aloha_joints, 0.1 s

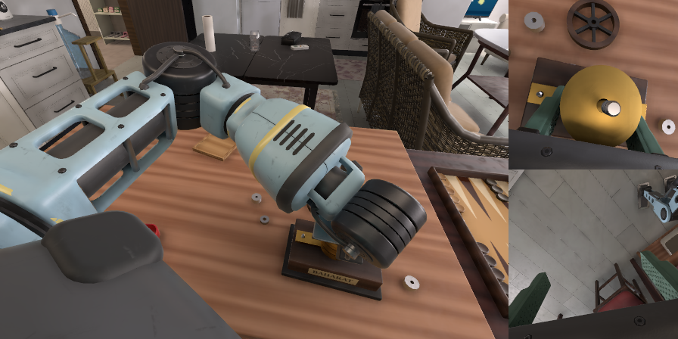R joints 137 34 56 132 63 97 7, 14 -527 1052, 0 0 -100, 0 100 0, 110. L joints 126 23 -104 118 -117 92 121, 489 92 894, 47 19 -86, 40 -92 1, 63. Torso joints 382. Base. Head 40 42. Camera 188 53 1291, 57 47 -67, 64 -77 0
[2.192, 0.395, -1.816, 2.061, -2.034, 1.598, 2.113, 0.57, 2.386, 0.601, 0.971, 2.303, 1.101, 1.694, 0.129, 1.00, 0.382, 0.000, 0.000, 0.000, 0.692, 0.734]

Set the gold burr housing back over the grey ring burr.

[2.184, 0.392, -1.822, 2.063, -2.046, 1.598, 2.120, 0.48, 2.386, 0.602, 0.971, 2.303, 1.101, 1.693, 0.128, 1.00, 0.382, 0.000, 0.000, 0.000, 0.690, 0.734]
